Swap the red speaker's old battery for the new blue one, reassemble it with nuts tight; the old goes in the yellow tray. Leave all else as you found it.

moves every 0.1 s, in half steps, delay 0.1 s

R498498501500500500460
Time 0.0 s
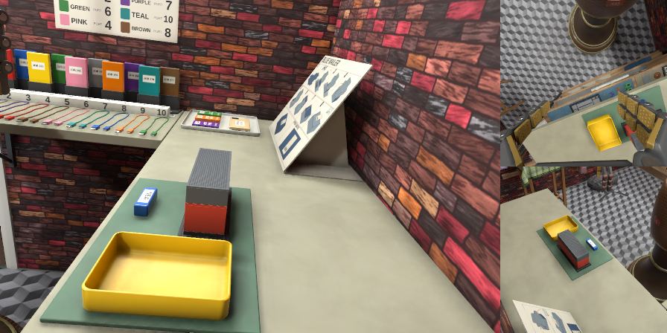C521 R424525330500600500534500594132e363381373

R502498503500496500460
R509498508500492500460
R524500519500480500500
R541502532500468500500
R560506543500452500460
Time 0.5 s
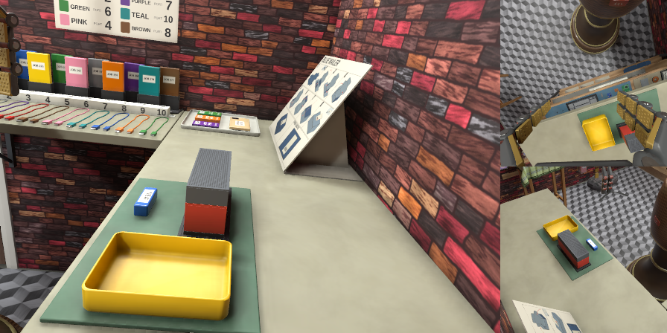C521 R428525333500600500524500597128e365382373

R574506552502442499460
R583508560502434499460
R587508562500432497468
R587508562500430497500
R587506562500430497500
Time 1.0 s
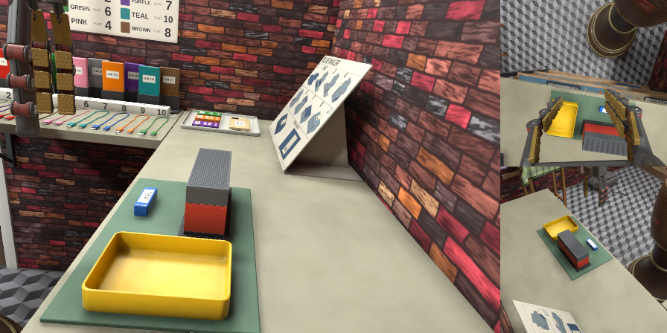C521 R448528347500600499471500596085e377386376

R587508562502430499500
R587508562502432499500
R587508562503432498500
R586508561503430498500
R587508559500430497500
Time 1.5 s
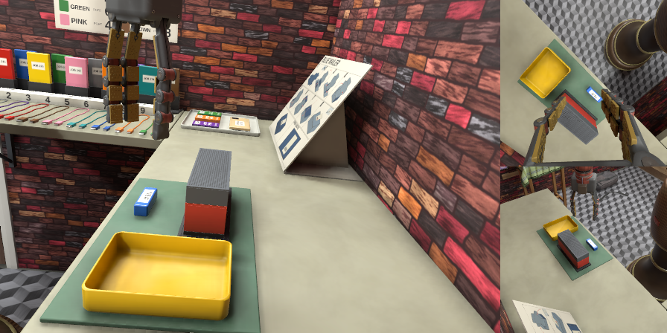C521 R471531363499600500421499561076e391393382

R587508559500432497500
R583510557502434499500
R574514552503440498500
R556522541503454498500
R536524525502470496500
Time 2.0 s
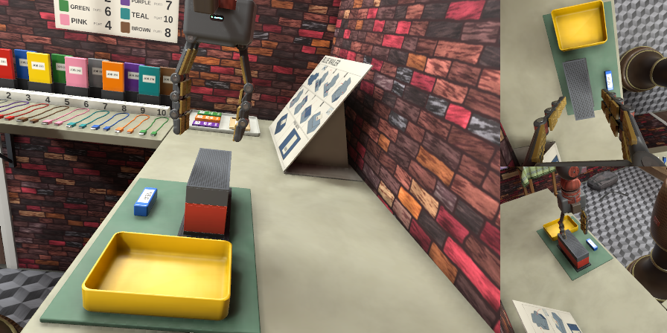C521 R492535378499600500400499508076e406404388

R517524512500484497500
R504516502
R497508500
R496502498
hold
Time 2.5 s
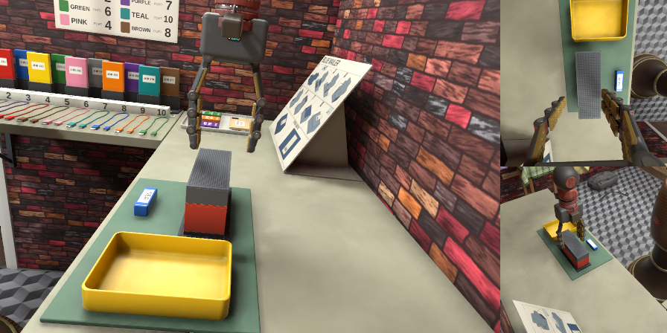C521 R496540381500600500400500497076e411409389

R499498498
hold
hold
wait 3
R493494498
R493492498
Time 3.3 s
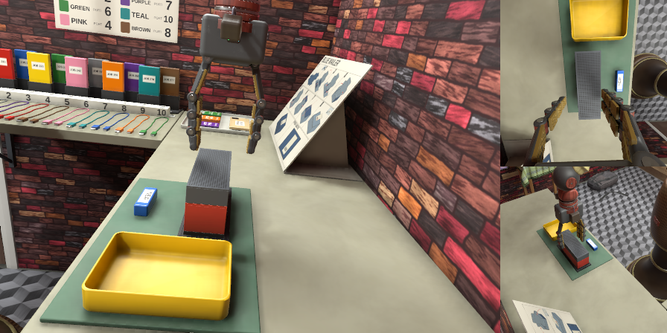C521 R496540381500600500400500498076e411409389

hold
hold
hold
R493502490
R487508482
R482520476
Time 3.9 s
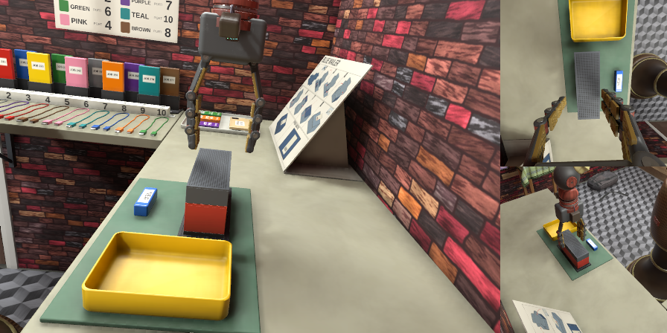C521 R496540380500600500400500498076e410409389

R485530476
R488542484
R494542495500502500469
R497528500
R497510500
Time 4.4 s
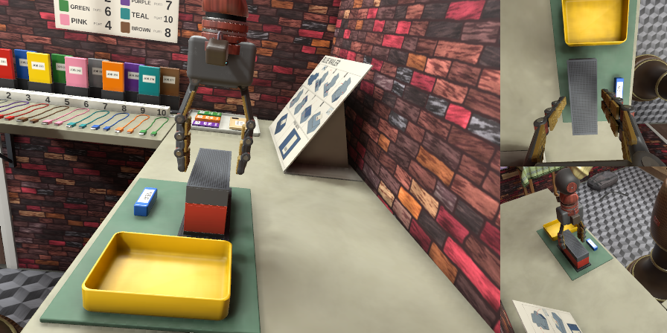C521 R493549376500600501400500498076e412412386

hold
hold
hold
hold
hold
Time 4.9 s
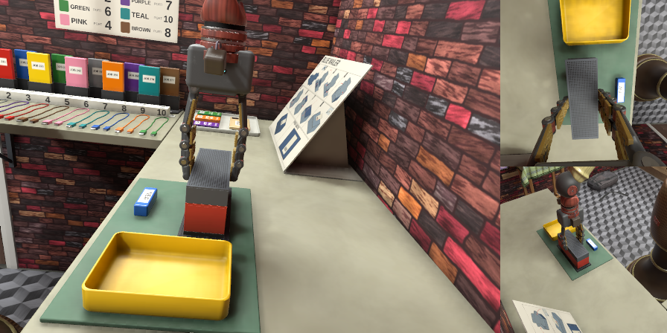C521 R493550376500600500400500498058e413413386

hold
R497492500
R497488500
R497486500
R497488500
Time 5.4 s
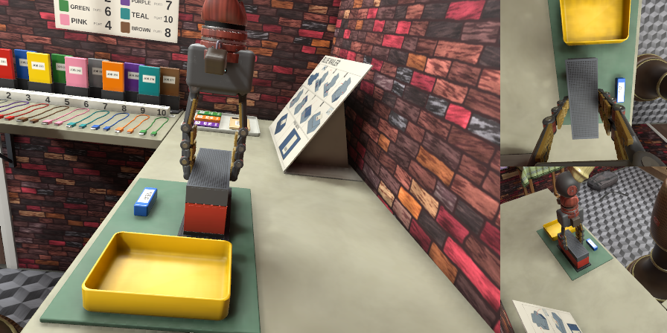C521 R493550376500600500400500498057e412413386

hold
hold
hold
R496490498
R496482498
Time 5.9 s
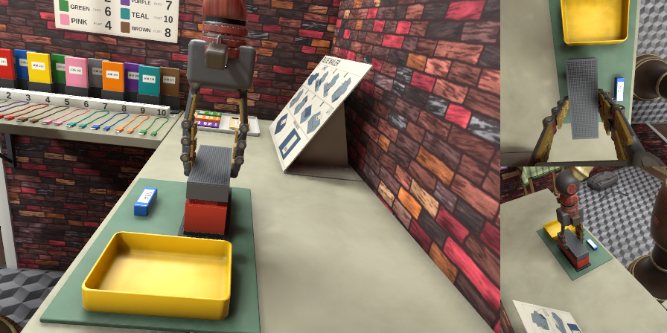C521 R493549376500600500400500498057e412412386

R497472500
R497468502
R492462516
R482462533
R473472560
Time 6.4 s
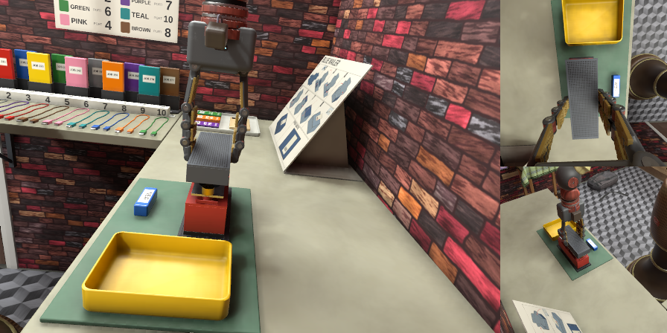C521 R492542378500600500400500499057e410409387

R465488579
R460500593
R459504596
R458506597
R458508594
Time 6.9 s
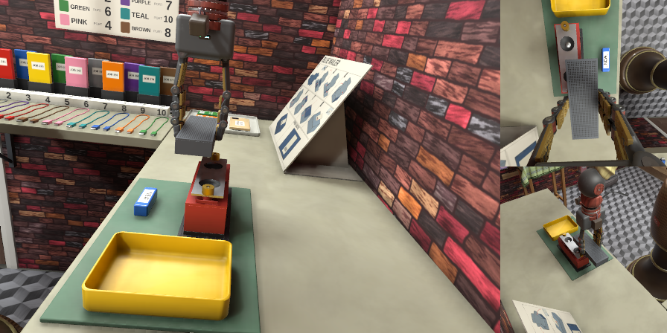C521 R484541400500600500400500498057e404403398

R458512594
R459522591
R463542583
R469560571
R473572558
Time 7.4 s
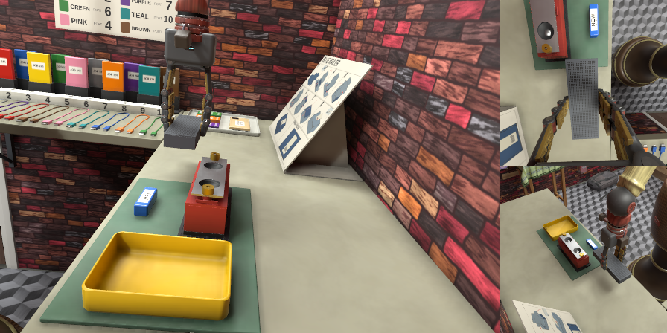C521 R474548423500600500400500498057e402403410

R480570543
R485556526
R490542513
R496526505
R497518500
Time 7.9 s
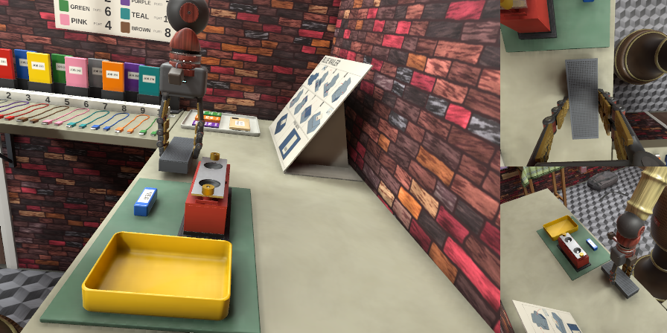C521 R471564432500600500400500498057e407411416

R499510498
R499504498500500500519
R497500500
hold
hold
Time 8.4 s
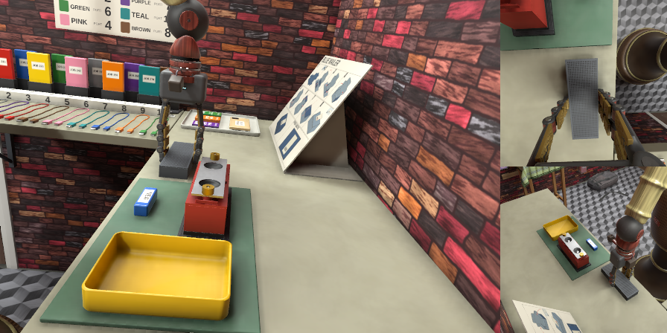C521 R471566432500600501400500498059e409414417

hold
hold
hold
hold
R499490498
R499482498
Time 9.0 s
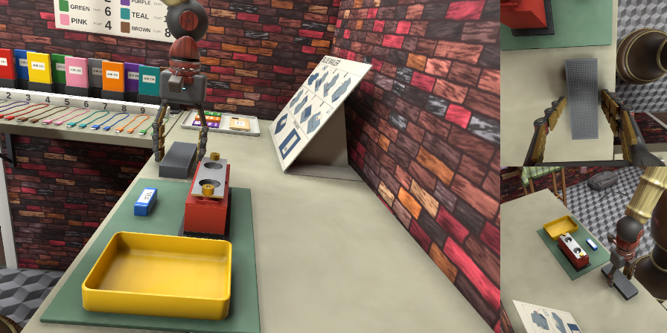C521 R471567432500600500400500498076e409414417

R499466498
R498452497499502498460
R508438484499512498460
R516434468500526500460
R529438446501542502500
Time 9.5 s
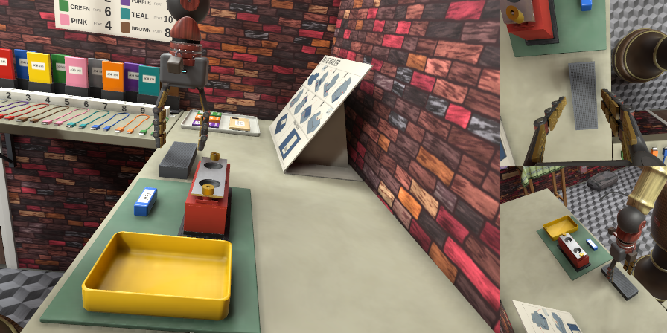C521 R472556430501600500400501504076e405408415

R537444430501554502500
R544448422500560500460
R545450421499564498466
R544456419498566501500
R546460418498564501500
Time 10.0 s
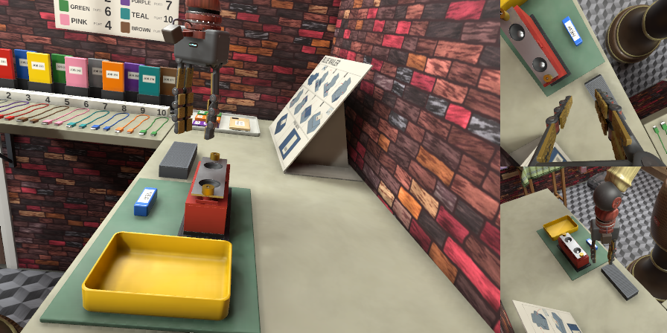C521 R482543412500600501414500552045e404404405

R544472422498560501500
R537482430499554498500
R527498450499542498500
R514512469499526498500
R505516486499512498500
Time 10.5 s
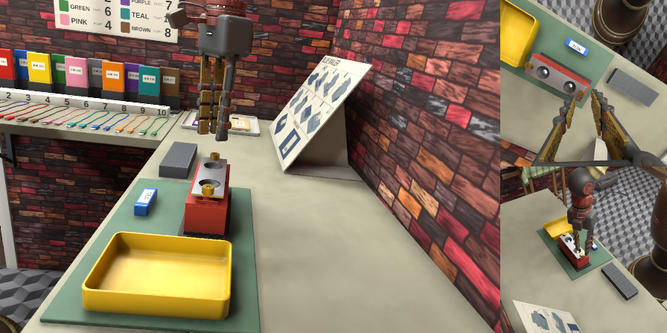C521 R492539395500600501447499585032e407406396

R501512494
R499506498
hold
R497498500
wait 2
R494508499
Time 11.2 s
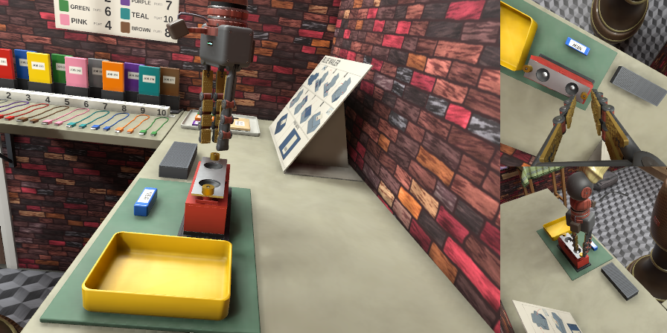C521 R493543394501600500449500586032e409408396

R494518499
R494526499500500503500
R497520500498500501474
R497514500
hold
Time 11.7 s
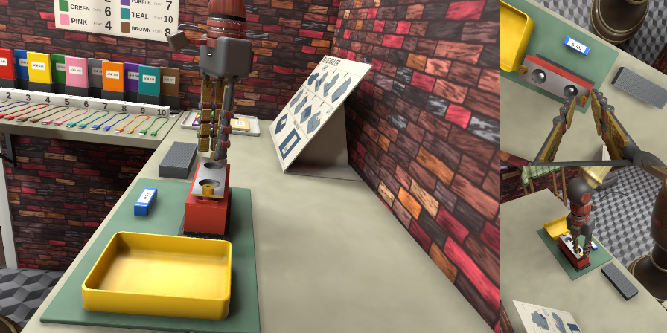C521 R492547394500600500449500586032e411411396

R496498498
hold
hold
hold
hold
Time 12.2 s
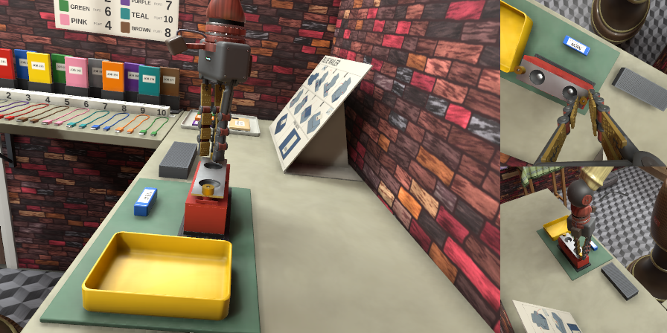C521 R492548394500600499449500586017e412411396

hold
R497496500500456500500
R497496500501412502500
R497496500503388500500
R497496500502388499500
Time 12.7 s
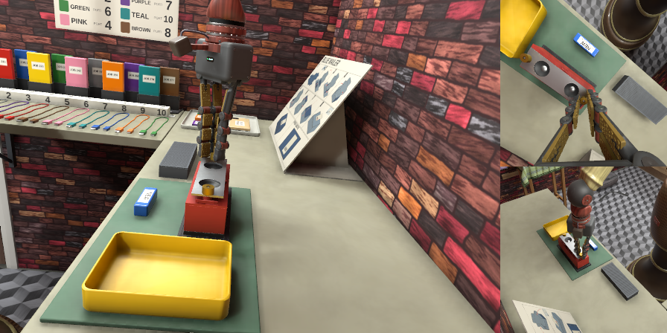C521 R492548394500600499427500568014e412411396

R497496500502388499500
R496496501500388500500
R496496501500388500500
R496496501500388500500
R494496499500386500500
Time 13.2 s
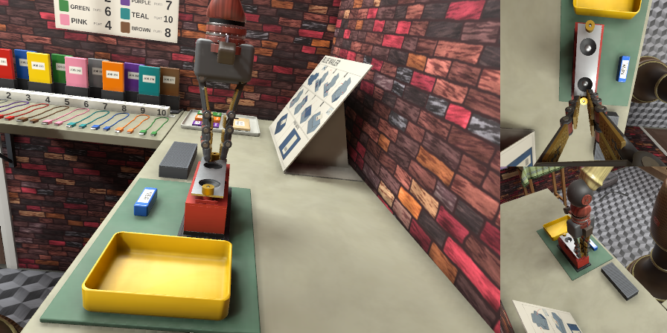C521 R493548394500600500403500476014e411411396

R494496499501386502500
R494496499501388502500
R494496499501396502510
R494496499500432500500
R493496498500472500500
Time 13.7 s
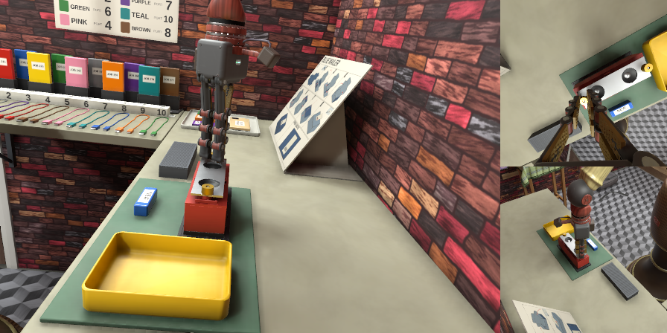C521 R493548394500600500466500406014e411411396

hold
R496496498501508502500
R498496497501548502500
R499496498500590500500
R497498500498614501500
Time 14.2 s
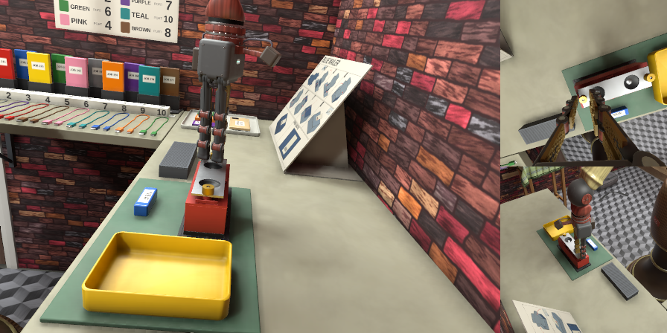C521 R492548394500600500466500406024e411411396

R497496500498618501500
R497496500500618500500
R499496498499618498500
R496496498500620500500
R497496500500620500500
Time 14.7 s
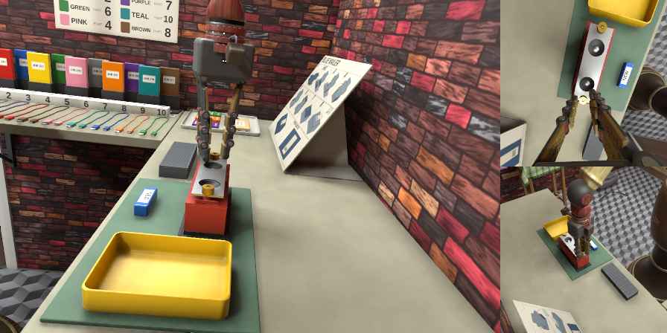C521 R492548394500600500402500480024e411411396

R497496500500618500500
R499496498500618500500
R497498500500618500500
R496498498500618500500
R497496500498618501500
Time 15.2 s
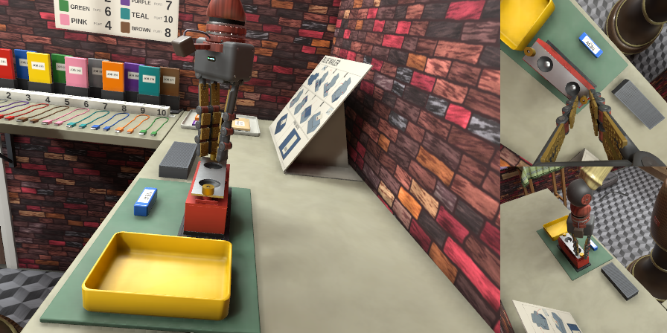C521 R492548394500600500434500575024e411411396

R499496498500618500500
R497496500500618500500
R496496498500620500500
R497496500500620500500
R497496500500618500500
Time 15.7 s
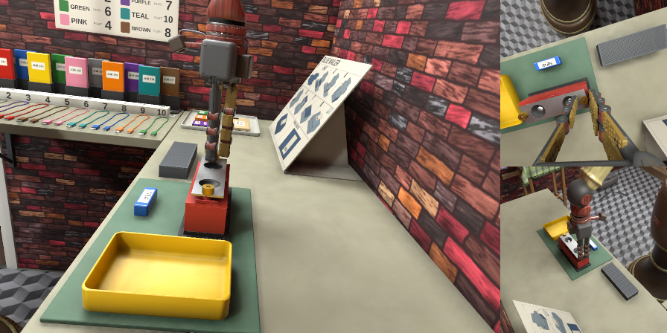C521 R492548394500600500531500595024e411411396

R497496500500618500500
R499496498500618500500
R498496497500618500500
R496496498500618500500
R497496500500620500500
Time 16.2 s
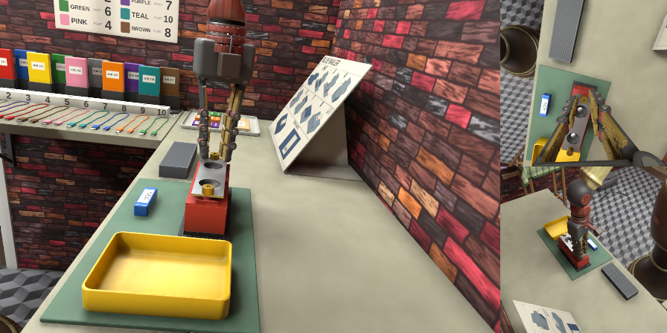C521 R492548394500600500598500521024e411412396

R497496500500620500500
R497496500500618500500
R497496500498618501482
R497496500498618501500
R499496498499612498500
